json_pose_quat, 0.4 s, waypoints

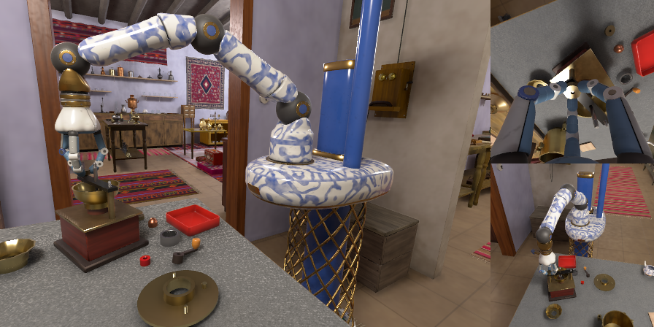R 648 -88 974, -1 2 -100, -69 73 2, 20, tips 0 -18 145, 15 9 146, -16 9 146. Base. Camera 641 644 1140, -52 -83 -22, -85 53 4
{"arm": {"position": [0.648, -0.088, 0.974], "rotation": [0.000, 0.369, -0.929, -0.010], "gripper": 0.020, "thumb": [0.000, -0.018, 0.145], "index": [0.015, 0.009, 0.146], "middle": [-0.016, 0.009, 0.146]}, "base": [0.000, 0.000, 0.000]}

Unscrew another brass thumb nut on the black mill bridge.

{"arm": {"position": [0.647, -0.089, 0.975], "rotation": [-0.001, 0.591, -0.807, -0.010], "gripper": 0.008, "thumb": [0.000, -0.019, 0.146], "index": [0.016, 0.009, 0.146], "middle": [-0.017, 0.010, 0.146]}, "base": [0.000, 0.000, 0.001]}
